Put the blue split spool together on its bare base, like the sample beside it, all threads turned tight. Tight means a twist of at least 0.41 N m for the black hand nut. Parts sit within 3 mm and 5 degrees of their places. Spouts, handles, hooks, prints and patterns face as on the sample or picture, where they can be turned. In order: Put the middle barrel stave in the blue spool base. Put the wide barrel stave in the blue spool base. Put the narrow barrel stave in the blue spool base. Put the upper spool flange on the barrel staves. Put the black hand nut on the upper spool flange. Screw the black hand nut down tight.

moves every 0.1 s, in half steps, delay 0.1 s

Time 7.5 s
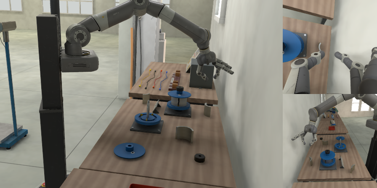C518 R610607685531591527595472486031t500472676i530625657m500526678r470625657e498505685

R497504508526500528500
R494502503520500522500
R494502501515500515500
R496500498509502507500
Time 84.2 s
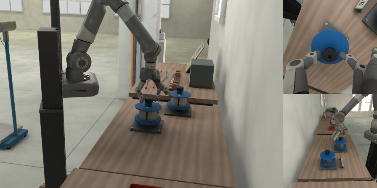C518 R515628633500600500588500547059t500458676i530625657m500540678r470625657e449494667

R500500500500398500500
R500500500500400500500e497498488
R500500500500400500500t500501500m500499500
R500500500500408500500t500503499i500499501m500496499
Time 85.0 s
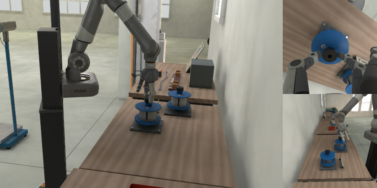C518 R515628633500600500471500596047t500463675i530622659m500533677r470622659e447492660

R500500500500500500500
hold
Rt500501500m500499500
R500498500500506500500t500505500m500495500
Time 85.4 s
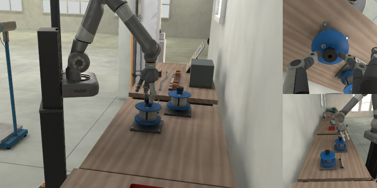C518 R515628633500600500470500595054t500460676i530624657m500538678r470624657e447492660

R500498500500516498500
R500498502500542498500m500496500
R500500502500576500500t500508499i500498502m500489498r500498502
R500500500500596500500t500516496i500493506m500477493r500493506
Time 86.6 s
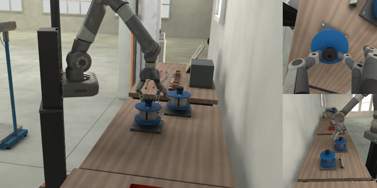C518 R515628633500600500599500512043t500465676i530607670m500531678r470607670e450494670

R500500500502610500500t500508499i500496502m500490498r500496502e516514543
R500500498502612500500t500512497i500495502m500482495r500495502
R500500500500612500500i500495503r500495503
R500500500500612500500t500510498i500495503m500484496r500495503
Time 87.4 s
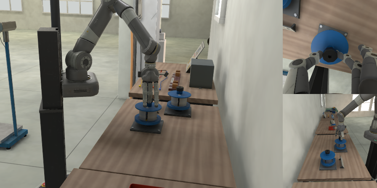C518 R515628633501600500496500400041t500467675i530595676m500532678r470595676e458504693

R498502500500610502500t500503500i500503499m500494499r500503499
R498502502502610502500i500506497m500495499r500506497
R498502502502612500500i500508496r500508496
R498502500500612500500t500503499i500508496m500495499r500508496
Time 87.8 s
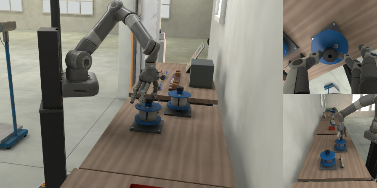C518 R515628633500600500421500438043t500466676i530598675m500532678r470598675e465517707

R498502502500610500500t500502499i500508496m500497499r500508496
R500502502500610500500i500508495r500508495
R500502500502612500500t500502500i500507495m500498500r500507495
R500502500502606500500i500504497m500496500r500504497
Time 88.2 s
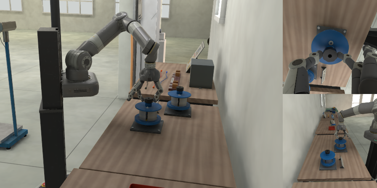C518 R515628633501600499402501520043t500466676i530608670m500532678r470608670e472535719

R500502500500584500500t500501500i500499501m500499500r500499501
R500502500500550502500t500499500i500496503m500501500r500496503
R498502500502498502500t500498500m500502500
R498502498502452500500t500497500m500503500
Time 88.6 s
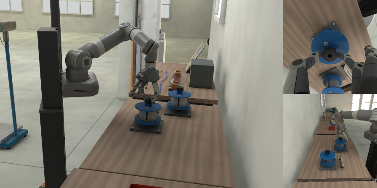C518 R515628633500600499433501574045t500465676i530610668m500533678r470610668e476548724

R498500498500420500500t500496500m500505500
R500498500498400500500t500493500i500507495m500506500r500507495
R500498502500394500500t500495500i500512491r500512491
R500498500500394500500i500513490r500513490
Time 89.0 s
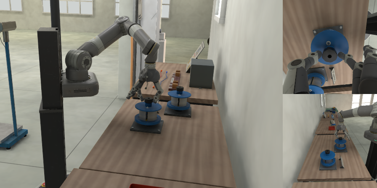C518 R515628633500600500404500528054t500461676i530609669m500538678r470609669e473536719

R500500498500394500500i500509492r500509493
R500500500500392500500t500499500i500506495r500506495
R500498500498394498500e468438453
R500498500498394498500
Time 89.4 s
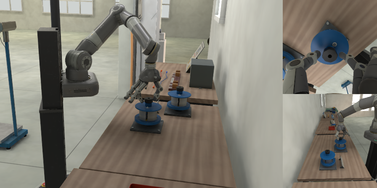C518 R515628633500600500415500447059t500458676i530622658m500540678r470623659e466519709

R500500500500394500500
R500500498500394500500
R500498500500394500500
R498498502500394500500
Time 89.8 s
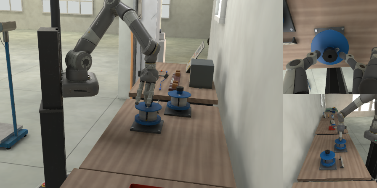C518 R515628633500600500481500402059t500458676i530624657m500540678r470624657e460506695

R500500500500396500500
R500500498500394500500e479474448
R500498500500394500500
R500498502500394500500
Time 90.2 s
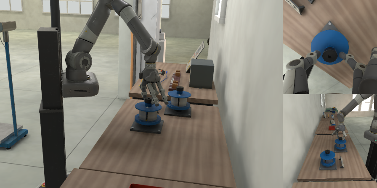C518 R515628633500600500560500420059t500458676i530624657m500540678r470624657e454498681

R500500500500394500500
R500500498500394500500
R500500500500394500500
R500500500500394500500e492492475
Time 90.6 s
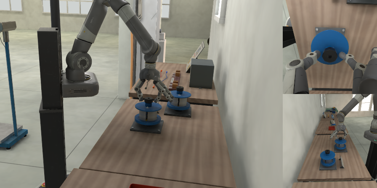C518 R515628633500600500600500491059t500458676i530624657m500540678r470624657e451495671

R500500500500394500500
R500500500500396500500
R500500498500398500500
R500500500500398500500
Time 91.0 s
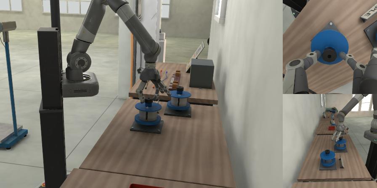C518 R515628633500600500574500567059t500458676i530624657m500540678r470624657e449493665

R500500500500398500500
R500500500500400500500t500502500m500498500
R500500500500412500500t500504499i500499501m500494499r500499501
R500500500500430500500t500502500i500501500m500498500r500500499e498498496
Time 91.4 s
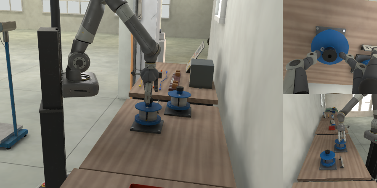C518 R515628633500600500505500600059t500458676i530624657m500540678r470624657e447492660

R500500500500458500500
R500500500500484500500r500501499
hold
hold
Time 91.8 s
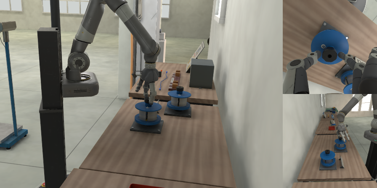C518 R515628633500600500469500595054t500460676i530624657m500537678r470624657e447492660

R500498500500506500500t500503500m500498500
R500498500500512500500t500505500m500495500
R500500500500524500500t500505500
R500502500500540500500t500505500m500495500
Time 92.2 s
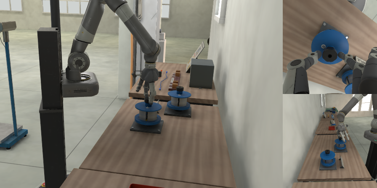C518 R515628633500600500474500596051t500462676i530624658m500536678r470625657e447492660

R500500500500566500500t500505500m500495500
R498500500500590500500t500505499m500493498r500499501
R498500500500602500500t500515496i500497502m500477493r500495505
R500500500500604500500t500525491i500494505m500463485r500493506e506504524
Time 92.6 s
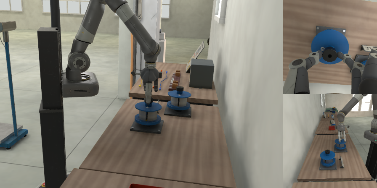C518 R515628633500600500522500597043t500466676i530624658m500532678r470625657e448492662

R500500500500606500500t500528490i500491507m500459482r500493506
R500500502500606500500t500529489i500493505m500458481r500492506
R500500502500604500500i500495503r500492506
R500500502500604500500i500499501r500492506
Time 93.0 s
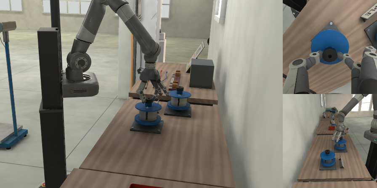C518 R515628633500600500587500550039t500467675i530610669m500530677r470617664e449493666

R500500502500606500500i500501499r500492505e509508533
R500500500500606500500r500492505
R500500502500606500500
R500500502500602500500r500494503e514514545
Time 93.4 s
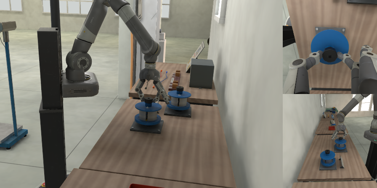C518 R515628633500600500596500471039t500467675i530604673m500530677r470606671e451495673

R500500502500586500500
R500500502500568500500i500505497r500495502
R500500500500560500500r500495502
R500500500500558500500r500495502
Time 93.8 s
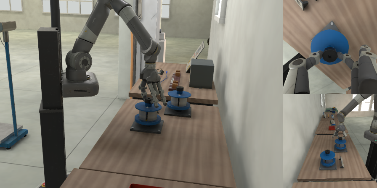C518 R515628633500600500557500418039t500468675i530603673m500530677r470600674e454498682

R500500502500558500500
R500500500500560500500e515522539
R500498500500560500500
R500498500500558500500
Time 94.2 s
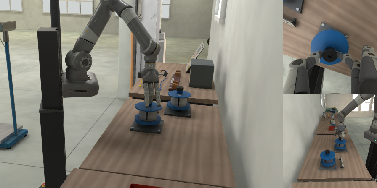C518 R515628633500600499514499401039t500468675i530607671m500530677r470595676e457502689

R500500500502558500500
R500500500502558500500
R500498500500558500500
R500498500500558500500
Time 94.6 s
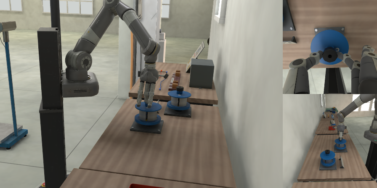C518 R515629633500600500468500405039t500468675i530608671m500530677r470595676e460507697

R500498500500558500500
R500498500500558500500e519538539
R500498500500558500500
R500498500500558500500
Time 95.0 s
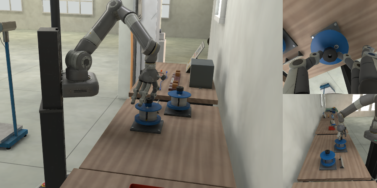C518 R515628633500600499430499429039t500468675i530608671m500530677r470595676e464515706

R500498500502558500500
R500498500502558500500
R500498500500560498500
R500498500500560498500
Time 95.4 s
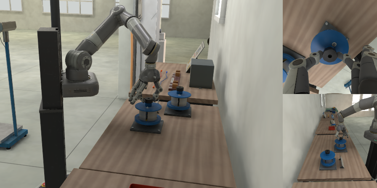C518 R515629633500600500406500467039t500468675i530608671m500530677r470595676e468524712

R500498500500558500500
R500498500500558500500
R500498500500558500500
R500498500500558500500
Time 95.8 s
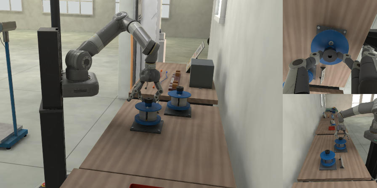C518 R515629633500600499401500513039t500468675i530608671m500530677r470595676e472533718

R500498500500558498500
R498498500500558498500
R500498500500558500500
R500498500500556500500
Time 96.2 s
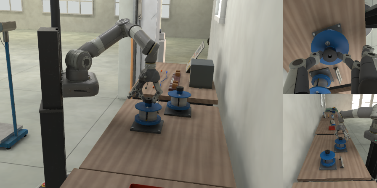C518 R515629633500600499417500556039t500468675i530608671m500530677r470595676e475543722

R500498500500536498500
hold
hold
R500498500500500500500
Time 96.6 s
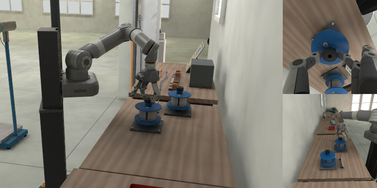C518 R515629633500600500435500576039t500468675i530608671m500530677r470595676e477549724

hold
Rt500516495m500475492
R500496502500502500500t500501500m500497500
Rt500499500m500501500
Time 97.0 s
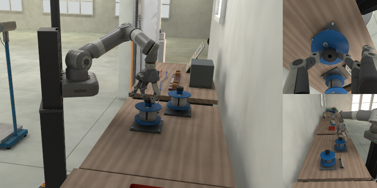C518 R515629633500600500435500576040t500468675i530608671m500530678r470595676e477548723

R500498500500500500500t500498500m500502500
R500498500500486500500t500497499m500503499
R500500500500460500500t500494500i500504497m500507500r500507497
R498500500500432500500t500492500i500508495m500507500r500518490
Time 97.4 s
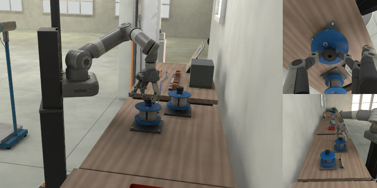C518 R515628633500600500433500574046t500464676i530608671m500533678r470595676e477547723

R498498500500408500500t500495500i500506496r500520488
R500498500500396500500t500497500i500511491r500517488
R500500500500394498500i500509492r500513490
R500500500500394498500i500509492r500509493
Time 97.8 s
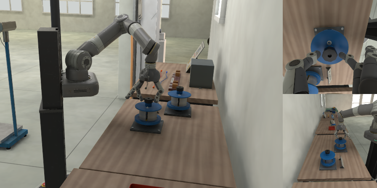C518 R515628633499600500401499517058t500458676i530615665m500540678r470615664e472533718

R500498500500392500500i500506495
R500498500500392500500
R500500500500394500500r500501499
R500500500500394500500
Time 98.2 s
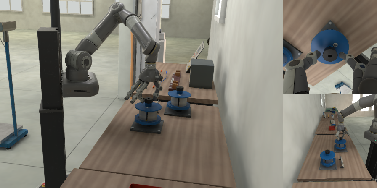C518 R515628633500600501422500438059t500458676i530624657m500540678r470624657e465517707

R500498500500394498500
R500498500500402498500t500502500m500497500
R498498500500418500500t500508499i500496503m500487498r500496504
R500500500500444500500t500503500i500499500m500496500r500500501
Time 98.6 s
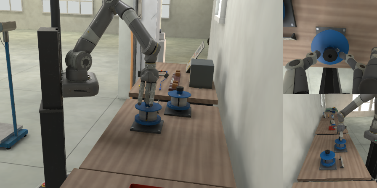C518 R515628633500600500491500400058t500458676i530624657m500540678r470625657e458504692

R500500500500476500500t500500501i500501499m500502501
R500500500m500506501r500501499
Rm500504500r500501499
Rt500499500m500501500
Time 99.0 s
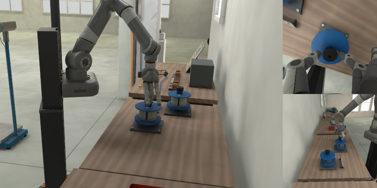C518 R515628633500600500517500401053t500460676i530624657m500537678r470623658e457501688

R500500500500502500500t500506500m500495500
R500500500498506500500
R500502500498516500500m500495500
R500502500500530500500t500506500m500495500
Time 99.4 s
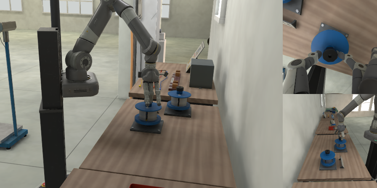C518 R515628633500600500515500401048t500463676i530624657m500535678r470623659e457502689

R500500498500542500500t500506500m500499500e511518529
R500500500500552500500t500504499m500495499
R500500500500558498500t500515495i500495504m500478493r500499501
R500500498500558498500t500524491i500493506m500462485r500495504
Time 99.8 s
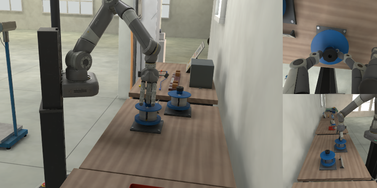C518 R515628633500600500484500401044t500467677i530624657m500534678r470623659e459506694

R500500500500558500500t500528489i500492506m500457481r500492507
R500498500500560500500t500529489i500492506m500457481r500492507
R500498500500558500500i500492506r500492506
R500498500500558500500i500492505r500493505
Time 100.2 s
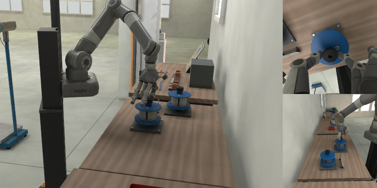C518 R515629633500600499441500419040t500468676i530616664m500531678r470616665e463512702

R500498500500558500500i500492505
R498498500500558500500i500492505r500499500
R498498500502560500500i500492505r500501499e519542533
R498498500502558500500i500492504
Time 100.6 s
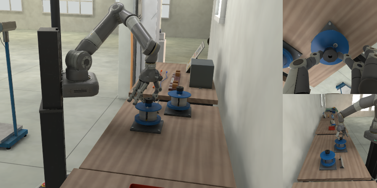C518 R515629633500600499412500453040t500468676i530606670m500531678r470606672e466520710

R498498500500558500500i500492504
R498498500500558500500
R498498502500558500500
R498498500500558500500
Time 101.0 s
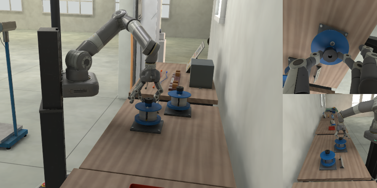C518 R515629633500600500400500497040t500468676i530597675m500531678r470603673e471530716

R498498502500558500500
R498498502500560500500
R498498502500560500500
R500498502500558500500
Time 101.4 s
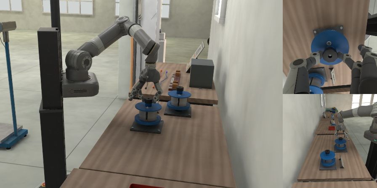C518 R515629633500600499409500542040t500468676i530596676m500531678r470603673e474540721

R500498502500558498500
R500498502500558498500
R500498502500558500500
R500498502502558500500
